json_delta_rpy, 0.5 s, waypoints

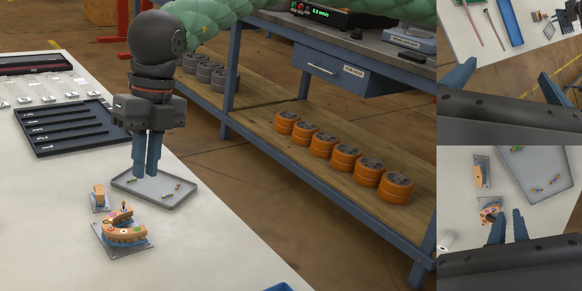R 874 -558 882, 17 13 -98, -99 5 -16, 14. L 799 32 1055, 26 -69 -68, -65 -64 40, 110. Camera 1231 -40 1255, -63 -63 -45, -73 67 9

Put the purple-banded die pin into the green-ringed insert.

{"right": {"position": {"x": -41.2, "y": -11.0, "z": -1.4}, "rotation": {"roll": -13.5, "pitch": -13.3, "yaw": 53.5}, "grip": 0.18}, "left": {"position": {"x": -0.2, "y": -0.4, "z": -0.4}}}
